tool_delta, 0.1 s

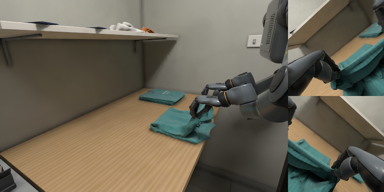R 346 317 874, -37 90 22, -76 -43 48, 0, tips 14 37 124, 24 50 125, 6 52 126, -13 47 120. L 236 322 694, -36 91 23, 77 42 -48, 0, tips 15 -40 124, 24 -54 126, 6 -54 126, -13 -48 121. Base. Camera 1251, -1 31 95, 100 3 0

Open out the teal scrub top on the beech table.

R500527492502499500500t509543476i498475487m500486492r500500500 L500474491498499499500t509459476i498528486m500515492r499500500 B500500500
